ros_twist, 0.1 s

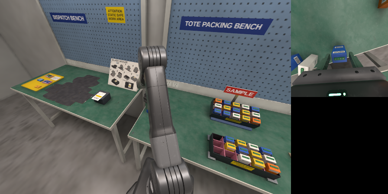R 553 256 76, 0 0 -100, -96 28 0, 62. Base. Camera -88 34 727, 72 29 -64, 38 -93 0

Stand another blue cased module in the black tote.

twist: {linear: {x: 0.000, y: 0.000, z: 0.000}, angular: {x: -0.02, y: 0.02, z: 0.00}}
gripper: {position: 0.034}
cmd_vel: {linear: {x: 0.000, y: 0.000}, angular: {z: 0.00}}
